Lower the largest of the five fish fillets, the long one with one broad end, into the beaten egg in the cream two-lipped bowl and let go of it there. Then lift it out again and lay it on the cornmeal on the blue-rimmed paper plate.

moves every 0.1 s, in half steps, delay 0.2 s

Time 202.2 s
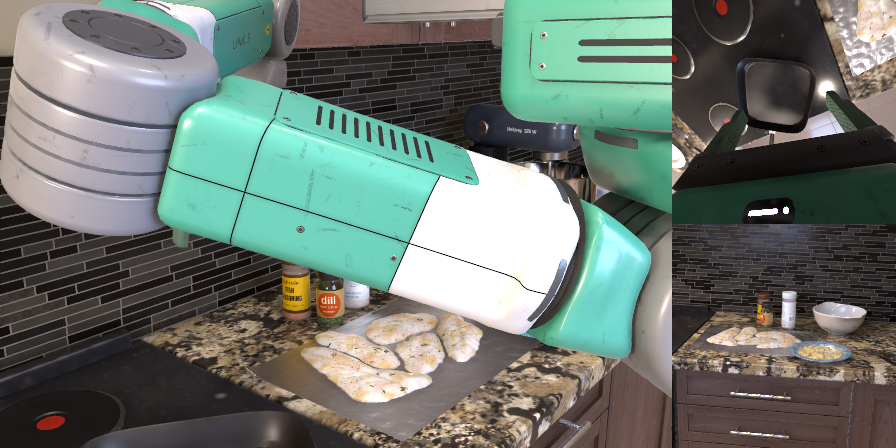C516 R474553432484599504584511553110e473510345

hold
R505508507502500502500
R512520520505498503495
R523536536509496504500
R532552553513496506495
R540564564516494509500e492520542
R546570573518494511496e492524552
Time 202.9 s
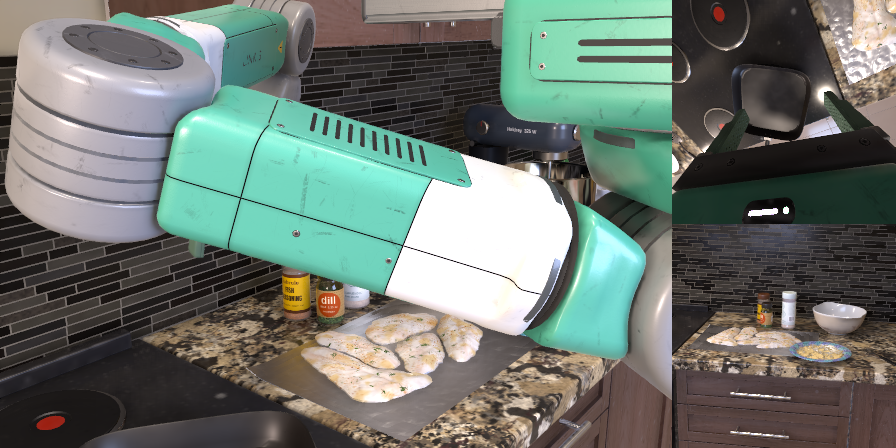C516 R478560439481598509583511555102e472513350

R549572576520494510500e493526558
R549572576522494510496e496530564
R549574578522492510500e499532571
R549572578523492512496
R552570580523494512500
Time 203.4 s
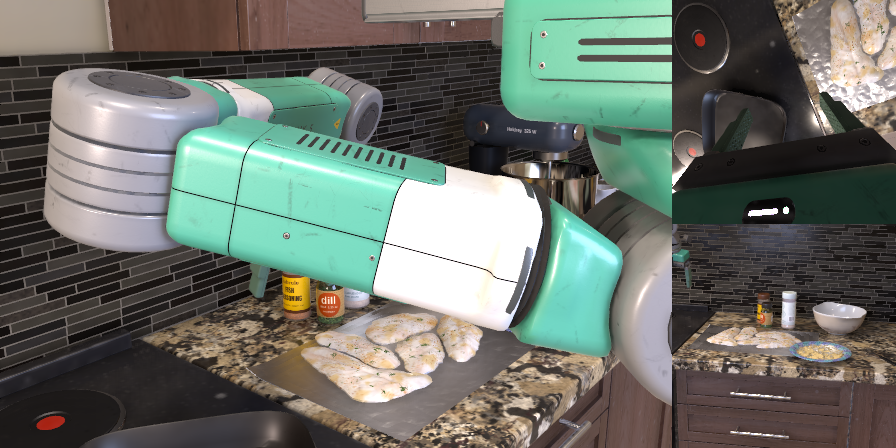C516 R489577456473594522579509561094e470518362

R551570578523494512496
R551570578523492512500
R551568578523492512497
R549568574522494510500
R544572569520494510500
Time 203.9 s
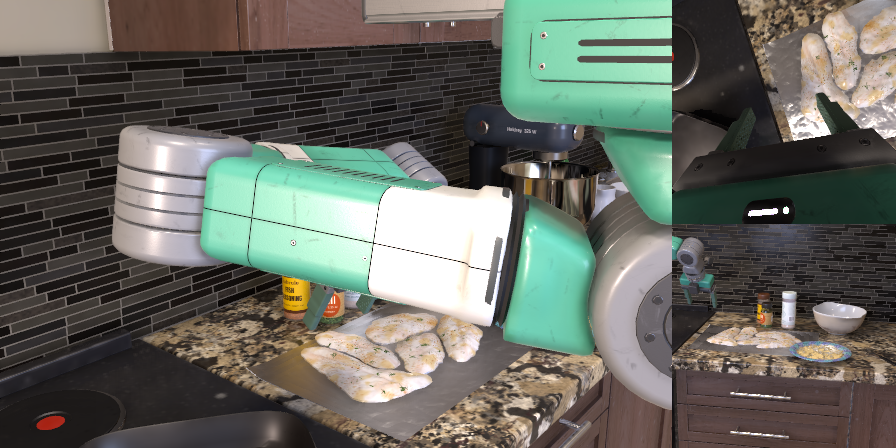C516 R501595476461585536574505568083e473529383

R527574558516496507500
R506574544509498504500e524548540
R491564526505498503500e512534518
R487550517e508526511
R492530510e503514504
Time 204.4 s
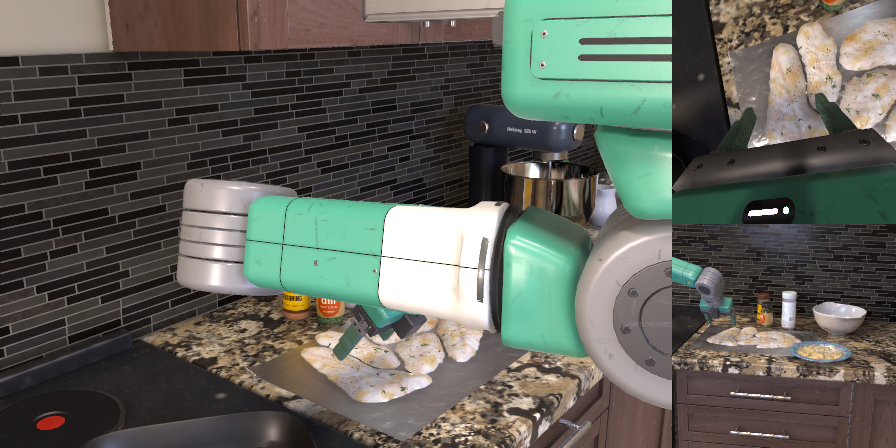C516 R508613490455577545571500571083e480543400

R494512503e500504500
hold
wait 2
R498500500
R498502500
R496506501
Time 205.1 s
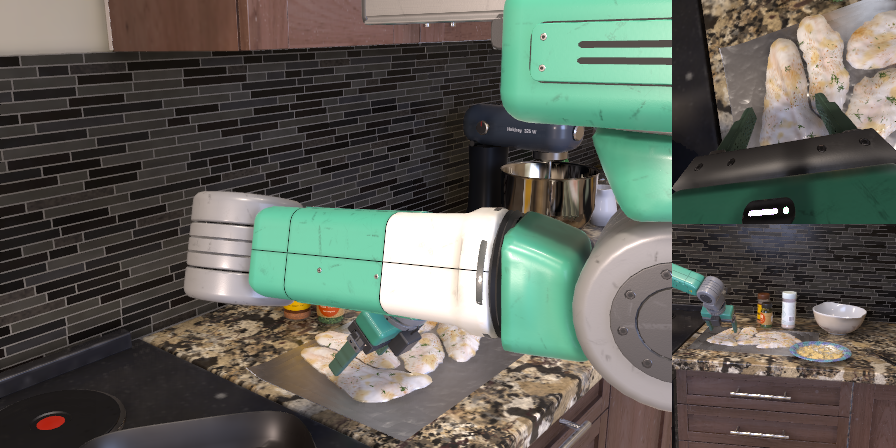C516 R507618492454577545570500571083e481546402

R494508501
R494508501
R494506501
R496506503
R494506503
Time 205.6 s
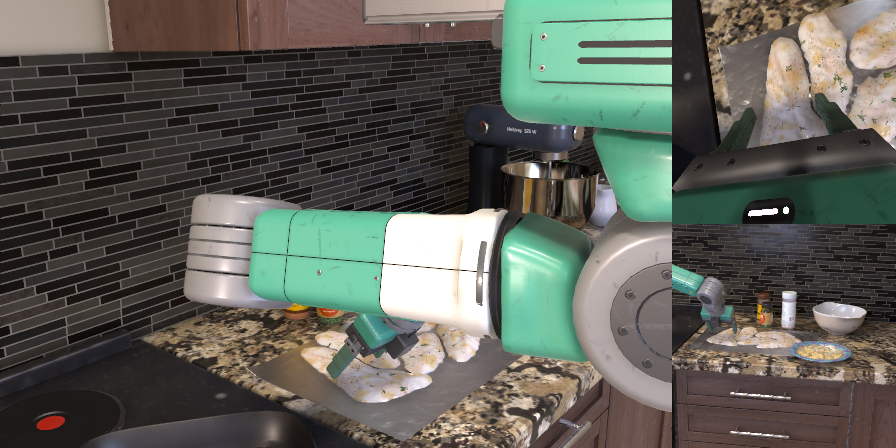C516 R506620492454577545570500571083e481547402

R496508501
R496510501
R500512500
R500512500
R500512500
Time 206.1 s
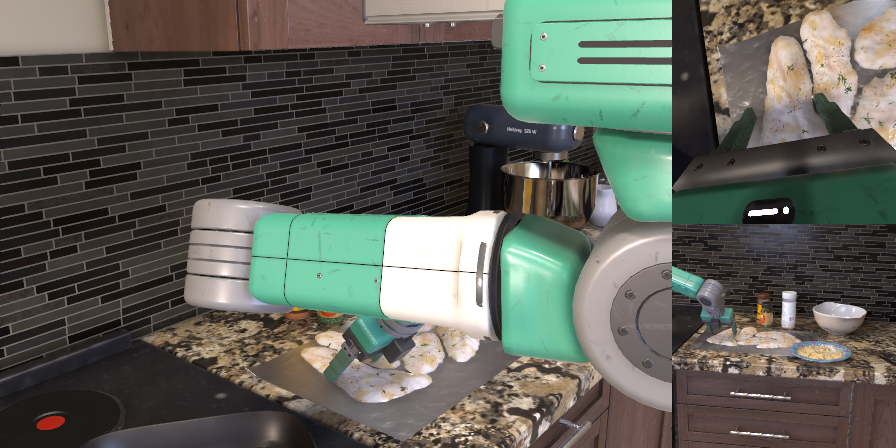C516 R505622492454577545570500571083e481548402

R500512500
R502514500
R500498500
R500496498
hold
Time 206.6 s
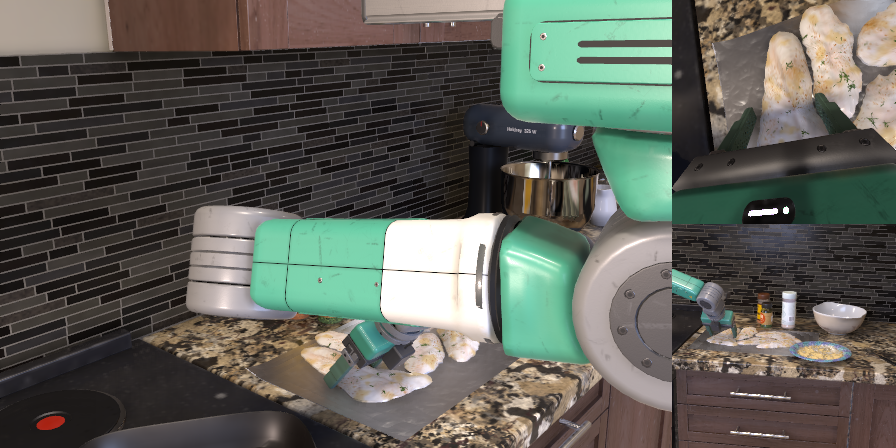C516 R505624493454576546570500571083e482550402

hold
hold
hold
hold
hold
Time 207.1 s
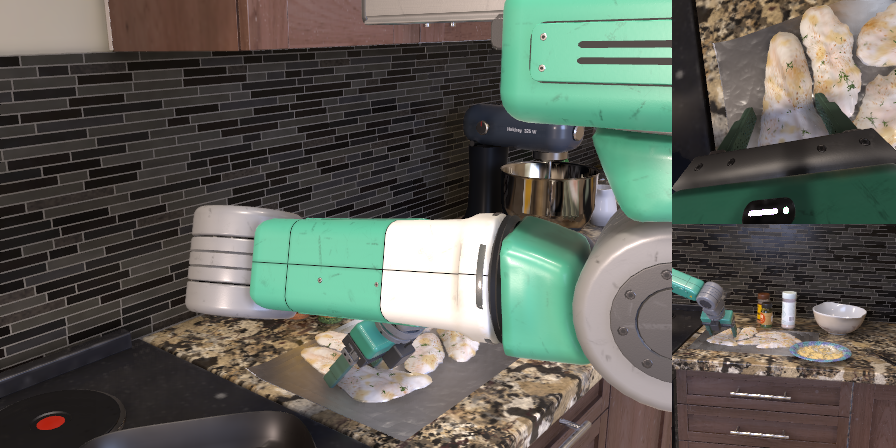C516 R505623493454577545570500571083e482549402

hold
hold
hold
hold
R500504500
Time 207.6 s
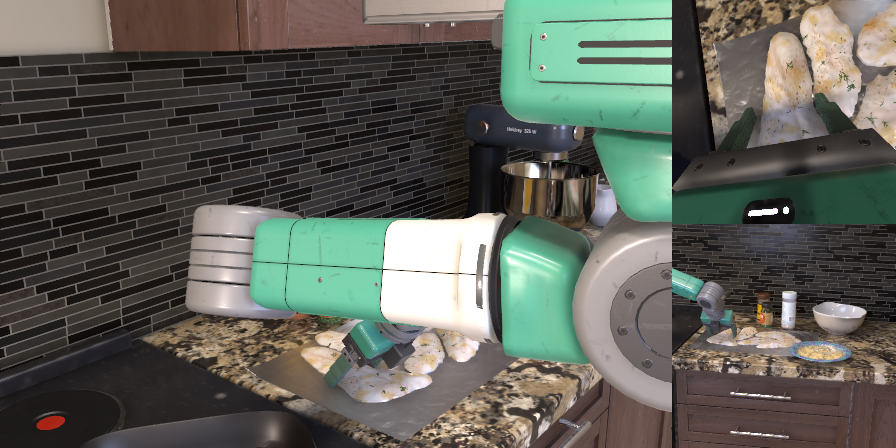C516 R505623493454577545570500571083e482549402

hold
R500506500
R500508500
hold
hold
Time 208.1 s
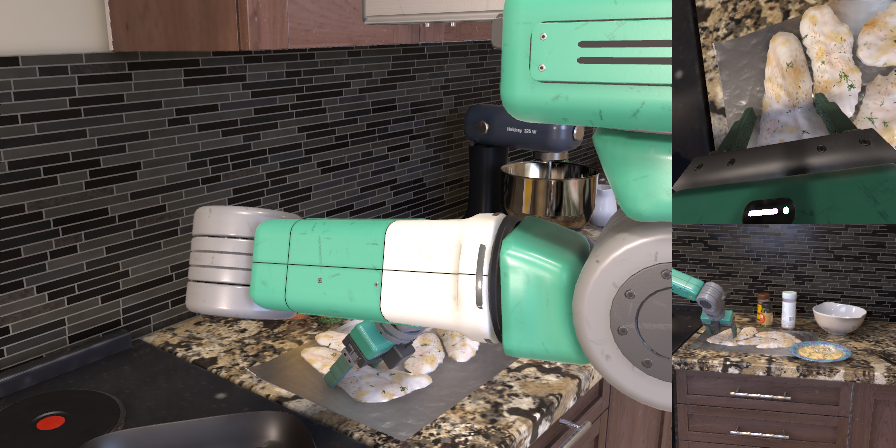C516 R505624493454576546570500571083e482550402

hold
hold
hold
hold
hold
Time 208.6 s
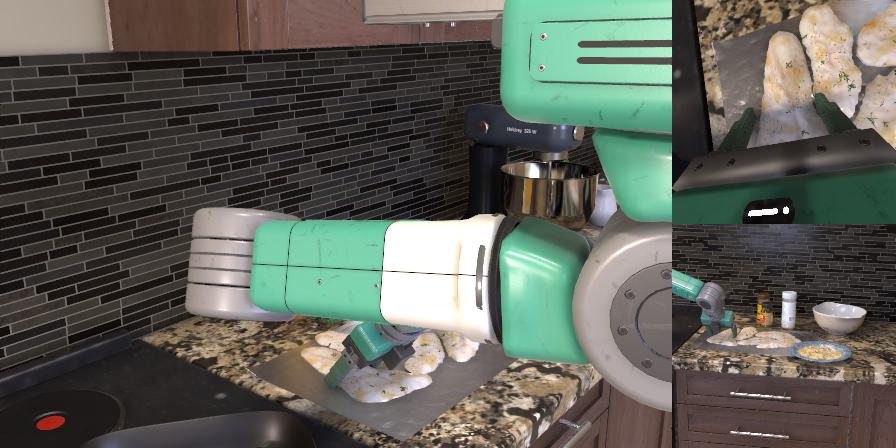C516 R505624493455576546570499571083e481550401

hold
hold
hold
hold
hold
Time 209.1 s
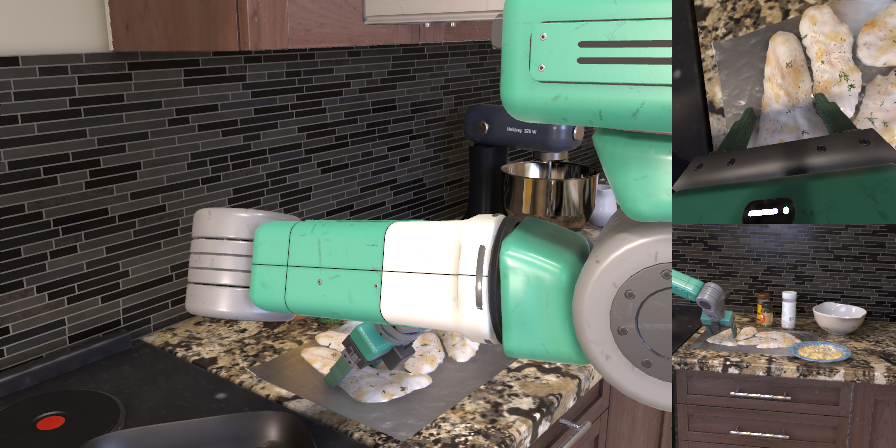C516 R505624493455576546570499571083e481550401

hold
hold
hold
hold
hold
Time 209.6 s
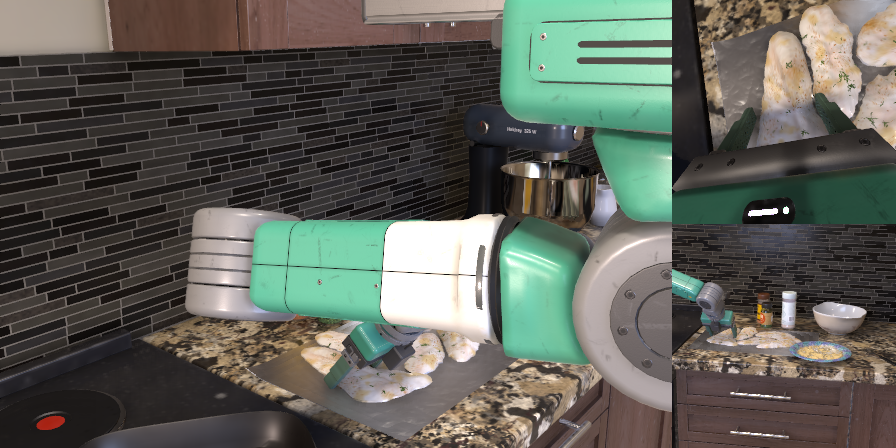C516 R505624493455576546570499571083e481550401

R500506498502502498500
R500506498505502493500
hold
hold
hold
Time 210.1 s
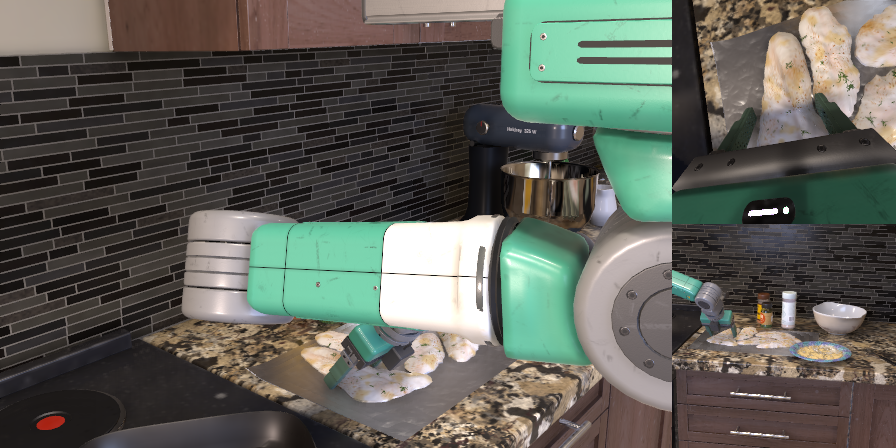C516 R505624493456576548571496570082e481550400

hold
hold
R500504498498500502500
R500502498495500505477
R500500500
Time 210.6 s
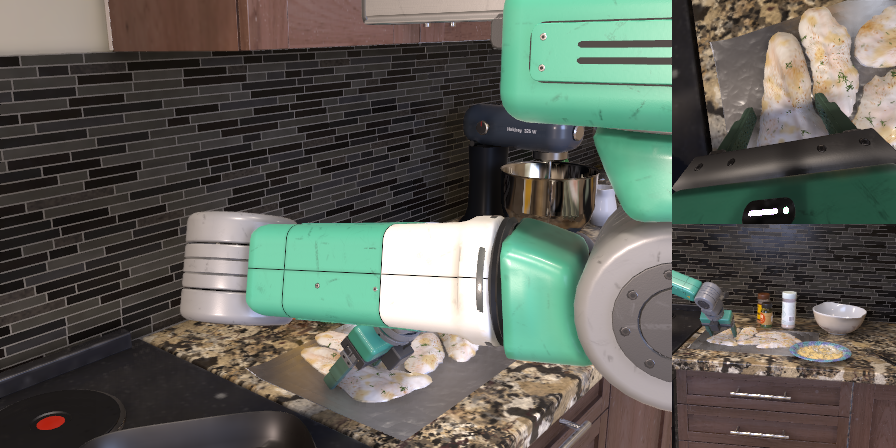C516 R505624493456576547571497570083e481550400

hold
hold
R498500498498498500490
R500500500498500500490
R500500500500500500490
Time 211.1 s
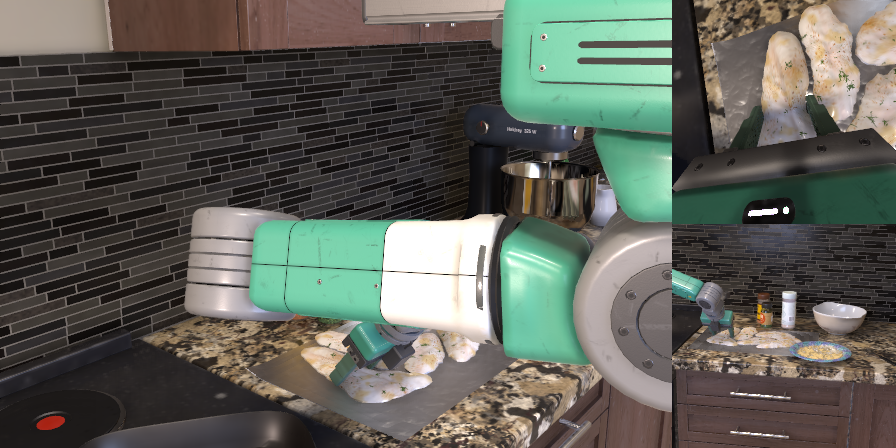C516 R505624493455576546571500570051e481550401

R500500500500500500490
R500500498500500500490
R500500500500500500490
R498502500500500500490
R500500500500500500490
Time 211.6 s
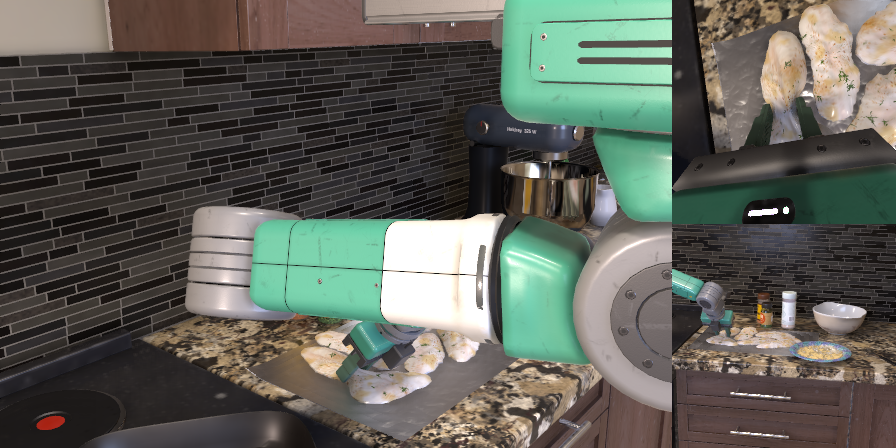C516 R505624493455577546571500570033e481549401

R500500500500500500490
R500500500500500500490
R500502500500500500491
hold
R500500500
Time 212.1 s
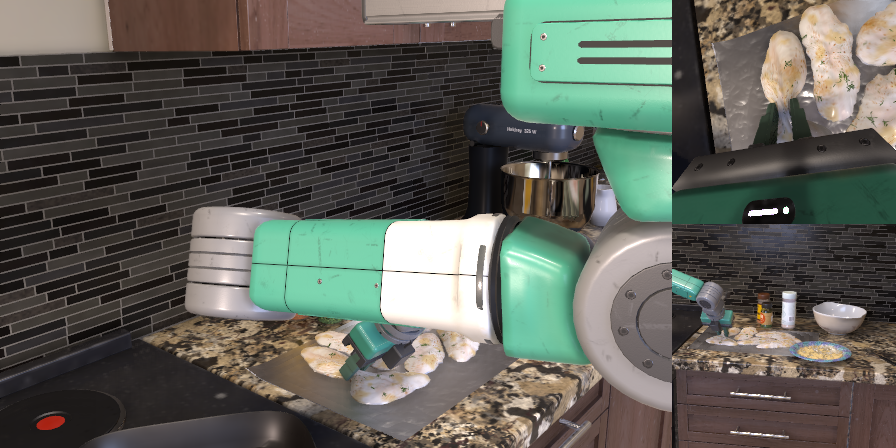C516 R505623493455577546571500571012e481549401

R500490500
R500476500
R500460500
R500448500
R498438500500500500496
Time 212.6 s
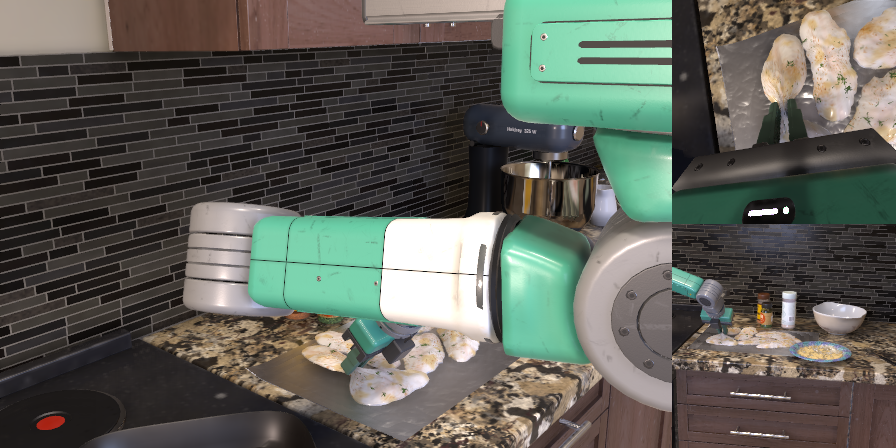C516 R505620492455577546571500571012e481548401

R498434498500500500508
R498424498
R498436498e497456494
R498466498
hold
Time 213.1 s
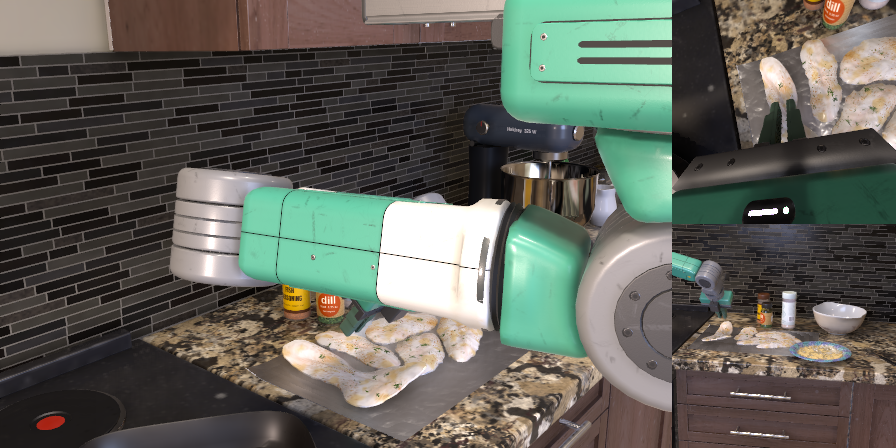C516 R504604492455577546571500570009e479540399

hold
hold
hold
hold
hold
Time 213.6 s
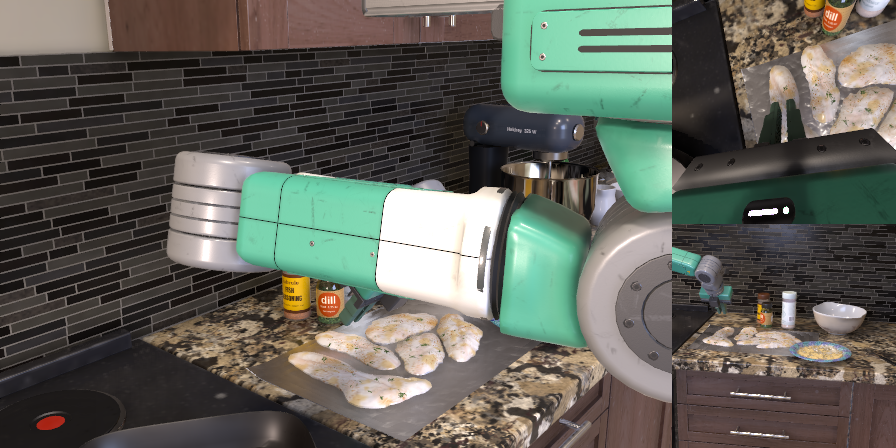C516 R504602492455577546571500570009e479536399

hold
hold
hold
hold
hold
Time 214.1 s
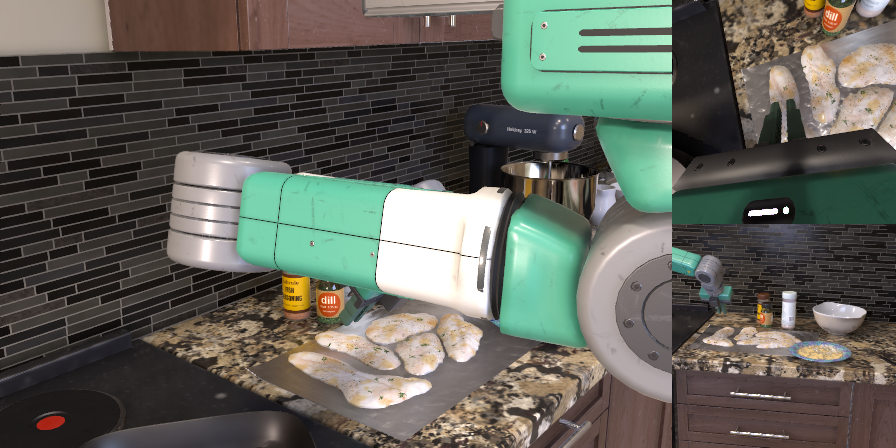C516 R504602492455577546571500570009e479536399

hold
hold
hold
hold
hold
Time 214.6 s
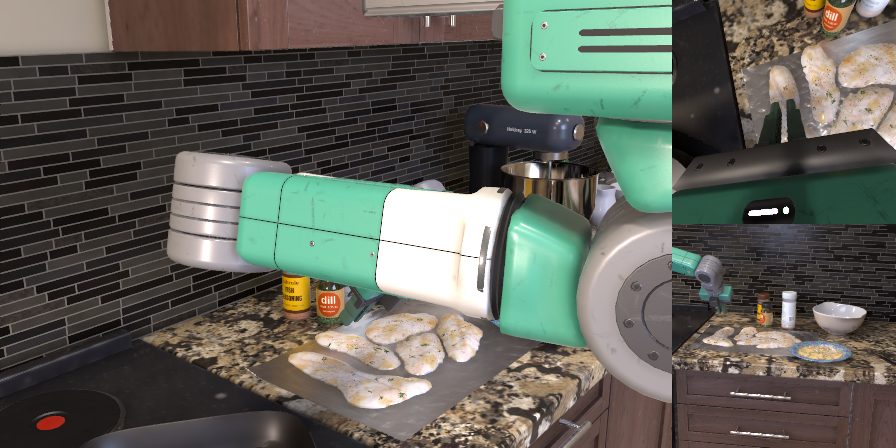C516 R504602492455577546571500570009e479536399

hold
hold
hold
hold
hold
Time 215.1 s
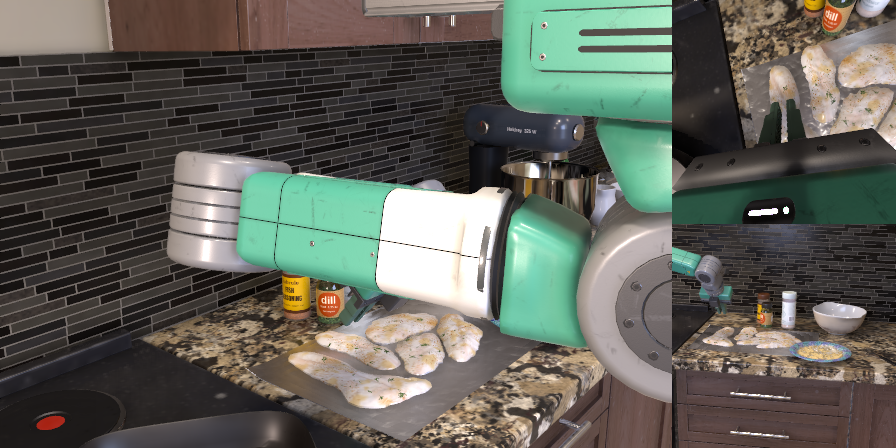C516 R504602492455577546571500570009e479536399

R497512496500500500540
R495524493500500500540
R494538489500500500540
R494542489500500500540
R492546489500500500531
R490544490
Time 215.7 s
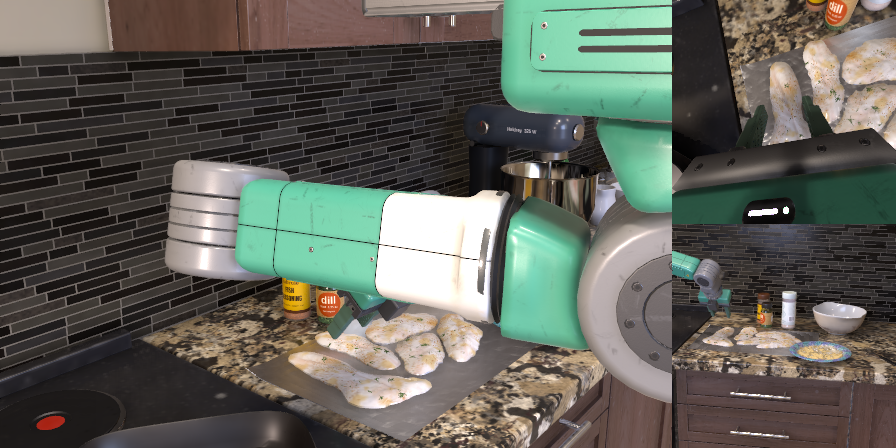C516 R504606491455577546571500570057e479539398

R492538491
R495526493
R499514496
R500506498
hold
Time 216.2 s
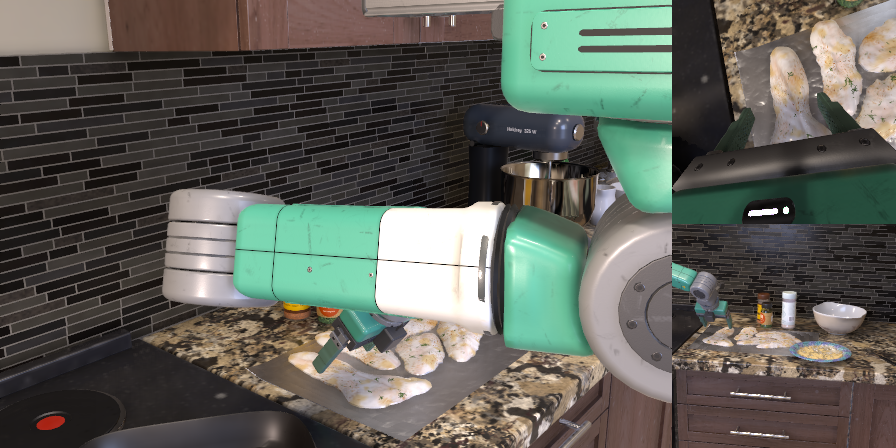C516 R502616489455577546571500570088e478544396

hold
R507510503500500500491
R513520504500500500486
R515526505
R509524502
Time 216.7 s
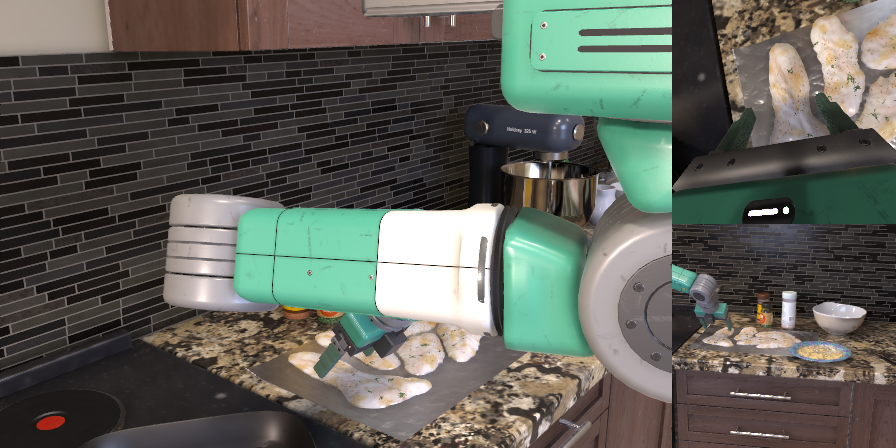C516 R503618489455577546571500570074e479546397

R504524501
R502520500
R502512500
hold
hold
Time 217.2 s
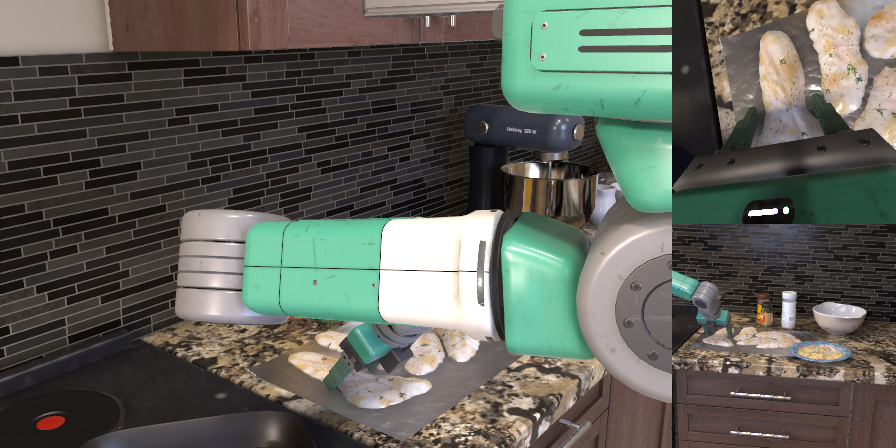C516 R504624489455577546571500570074e480549398

R500500500500500500484
hold
hold
hold
R500500500500500500460
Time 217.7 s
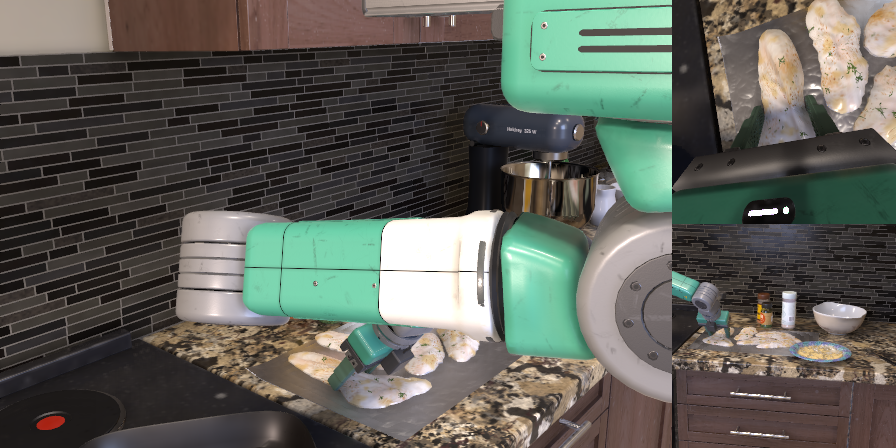C516 R504624489455577546571500570058e480550398

R500500500500500500460
R500500500500500500490
R500500500500500500490
R500500500500500500490
R500500500500500500490
